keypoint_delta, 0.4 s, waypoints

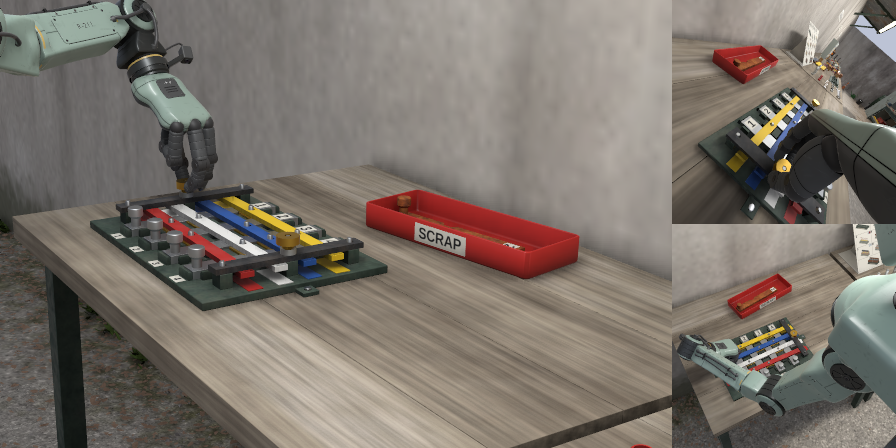R -225 445 1654, 1 100 0, 65 -1 -76, 19, tips 24 36 148, 30 72 149, 7 77 150, -13 51 67. Base. Camera 501, 0 30 95, 100 -1 0

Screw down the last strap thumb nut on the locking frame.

R501500500508500489488500511t497522492i498490497m500487495r500499500 B500500500
